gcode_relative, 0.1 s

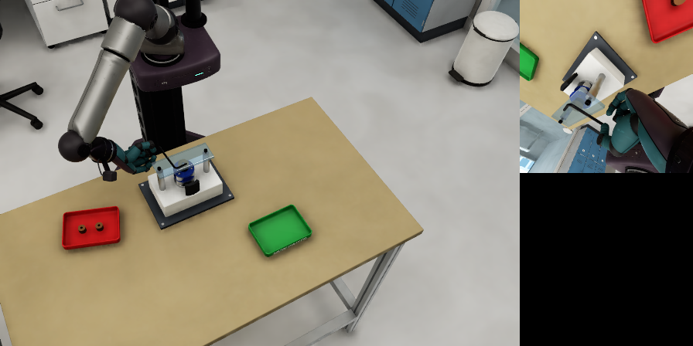R 458 -150 156, -17 98 -10, 2 -10 -99, 8, tips 18 31 106, 18 63 107, 6 44 74, -10 40 66, -22 39 59. Base. Camera 1347 -325 1255, -52 29 -80, 43 90 5

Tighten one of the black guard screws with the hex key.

G91 G1 X0.0 Y0.0 Z0.0 A0.0 B0.0 C0.0 S8.0
